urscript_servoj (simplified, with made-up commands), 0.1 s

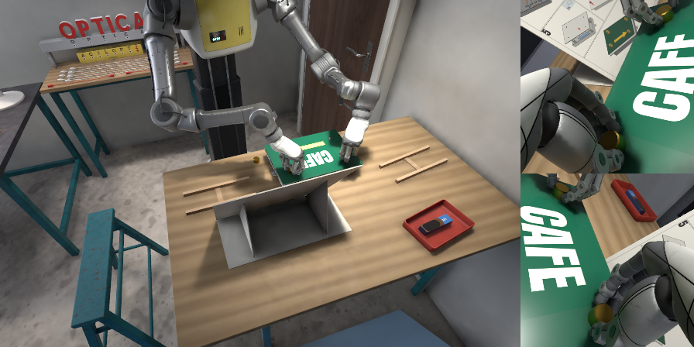R joints 42 25 -55 95 31 -64 31, 662 -16 78, -1 0 -100, 81 58 -1, 18, tips 16 33 134, 26 67 135, 7 67 135, -11 44 63. L joints 34 26 -20 85 51 -74 -26, 704 205 78, 0 1 -100, -61 79 1, 17, tips 16 -33 134, 26 -66 135, 7 -66 134, -11 -45 64. Torso joints 830. Base. Camera 1281 -440 819, -63 30 -71, 47 88 -4
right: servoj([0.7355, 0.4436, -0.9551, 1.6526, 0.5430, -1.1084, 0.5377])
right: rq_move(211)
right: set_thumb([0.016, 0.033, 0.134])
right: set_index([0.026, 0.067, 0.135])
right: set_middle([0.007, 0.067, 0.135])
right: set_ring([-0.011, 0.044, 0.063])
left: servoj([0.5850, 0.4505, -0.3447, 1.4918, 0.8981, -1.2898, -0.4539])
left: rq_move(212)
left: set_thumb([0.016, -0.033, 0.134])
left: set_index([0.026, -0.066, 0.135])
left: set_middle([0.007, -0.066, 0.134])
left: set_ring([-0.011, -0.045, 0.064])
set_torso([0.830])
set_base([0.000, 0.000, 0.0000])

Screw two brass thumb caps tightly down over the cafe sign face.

right: servoj([0.6694, 0.2966, -0.9057, 1.6214, 0.1866, -1.3661, 0.9719])
right: rq_move(249)
right: set_thumb([0.018, 0.064, 0.122])
right: set_index([0.024, 0.053, 0.130])
right: set_middle([0.006, 0.053, 0.129])
right: set_ring([-0.011, 0.045, 0.061])
left: servoj([0.7351, 0.4926, -0.3932, 1.2612, 1.2498, -1.4246, -0.9889])
left: rq_move(249)
left: set_thumb([0.018, -0.061, 0.123])
left: set_index([0.023, -0.051, 0.130])
left: set_middle([0.006, -0.055, 0.129])
left: set_ring([-0.011, -0.046, 0.060])
set_base([0.000, 0.000, 0.0001])
